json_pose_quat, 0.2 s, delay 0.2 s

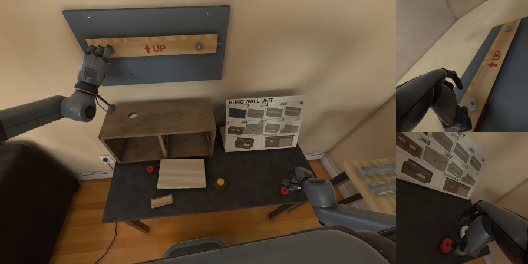R 336 -466 99, 3 0 -100, 80 -60 2, 29, tips 17 15 124, 26 77 125, 6 44 74, -13 40 67. L 752 229 520, 100 -6 0, 3 50 -87, 25, tips 17 -18 107, 27 -75 109, 6 -44 74, -13 -40 67. Base. Head -9 52. Camera 125 -12 810, 61 -9 -78, -15 -99 0
{"right": {"position": [0.336, -0.466, 0.099], "rotation": [0.007, 0.895, 0.447, 0.014], "gripper": 0.029, "thumb": [0.017, 0.015, 0.124], "index": [0.026, 0.077, 0.125], "middle": [0.006, 0.044, 0.074], "ring": [-0.013, 0.040, 0.067]}, "left": {"position": [0.752, 0.229, 0.520], "rotation": [0.600, -0.336, 0.623, -0.372], "gripper": 0.025, "thumb": [0.017, -0.018, 0.107], "index": [0.027, -0.075, 0.109], "middle": [0.006, -0.044, 0.074], "ring": [-0.013, -0.040, 0.067]}, "base": [0.000, 0.000, 0.000], "head": [-0.153, 0.902]}

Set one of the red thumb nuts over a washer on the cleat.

{"right": {"position": [0.324, -0.474, 0.068], "rotation": [0.000, 0.897, 0.443, -0.002], "index": [0.026, 0.077, 0.124], "middle": [0.006, 0.044, 0.075], "ring": [-0.013, 0.040, 0.068]}, "left": {"position": [0.753, 0.229, 0.520], "index": [0.027, -0.075, 0.110], "middle": [0.006, -0.044, 0.075], "ring": [-0.013, -0.040, 0.066]}}
